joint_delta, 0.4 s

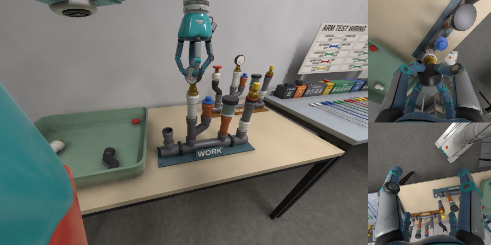R joints 105 40 -77 79 -70 95 152, 487 -99 459, 0 0 -100, 0 100 0, 126, tips 0 -73 123, 72 0 123, 0 72 123, -72 0 123. L joints 64 66 -52 108 90 -98 -166, 438 300 329, -1 0 -100, 76 -65 0, 29, tips 0 21 122, 20 0 123, 0 -21 123, -20 0 122. Torso joints 527. Base. Head 43 33. Camera 142 61 401, 61 57 -55, 68 -73 0

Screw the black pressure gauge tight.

Rt500500500i500500500m500500500r500500500 L501501500502499498502509t500505500i505500501m500495501r495500501 B500500500
